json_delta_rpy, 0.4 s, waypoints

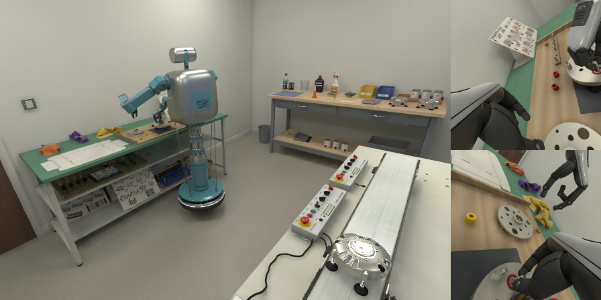R 384 177 89, 0 0 -100, 64 76 0, 0, tips 15 36 124, 16 57 125, 6 45 66. L 478 356 165, 0 0 -100, -71 71 0, 23, tips 15 -19 125, 15 -71 126, 6 -44 75. Base. Camera -1754 1025 739, 72 -56 -41, -63 -78 -4

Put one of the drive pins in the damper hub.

{"right": {"position": {"x": -0.2, "y": 0.3, "z": -1.7}, "rotation": {"roll": 0.1, "pitch": 0.0, "yaw": 0.0}, "thumb": {"thumb_x": 0.5, "thumb_y": 5.1, "thumb_z": -1.6}, "index": {"index_x": 0.3, "index_y": -4.7, "index_z": -1.4}, "middle": {"middle_x": -0.1, "middle_y": -0.5, "middle_z": 0.3}}, "left": {"position": {"x": 0.0, "y": -0.1, "z": 0.0}, "grip": 0.15, "thumb": {"thumb_x": 0.0, "thumb_y": -5.4, "thumb_z": 0.1}, "index": {"index_x": 0.1, "index_y": 4.9, "index_z": 0.0}, "middle": {"middle_x": 0.0, "middle_y": 0.0, "middle_z": -1.0}}, "base": {"forward": 0.0, "left": -0.1, "turn_left": 0.0}}
